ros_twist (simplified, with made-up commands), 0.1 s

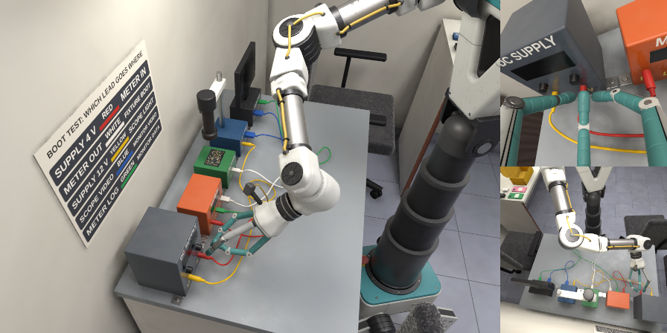R 626 106 857, 77 -2 -64, -58 -44 -69, 28, tips 0 -20 200, 18 10 199, 18 -10 179. Base. Camera 624 592 1635, -12 -69 -71, -99 16 0

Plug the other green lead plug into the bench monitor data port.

twist: {linear: {x: 0.014, y: 0.013, z: -0.045}, angular: {x: -0.05, y: -0.03, z: 0.00}}
gripper: {position: 0.028}
thumb: {thumb_x: 0.000, thumb_y: 0.000, thumb_z: 0.000}
index: {index_x: 0.000, index_y: 0.000, index_z: 0.000}
middle: {middle_x: 0.000, middle_y: 0.000, middle_z: 0.000}
cmd_vel: {linear: {x: 0.000, y: 0.000}, angular: {z: 0.00}}
